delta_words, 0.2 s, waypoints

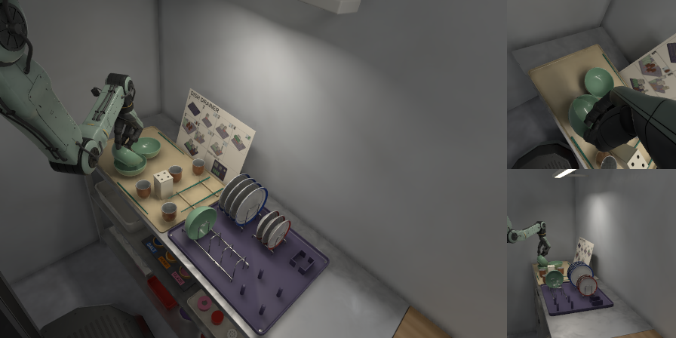R -405 765 980, -21 86 -47, 35 51 78, 0, tips 20 48 148, 31 66 150, 8 67 150, -14 52 67. Base. Camera 1729, 10 63 77, 99 -16 0

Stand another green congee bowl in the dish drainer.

R right 3 up 21 near 1 tipnear 4 cw 2 tipleft 5t502515495i498492497m499490495r500500500 B500500500
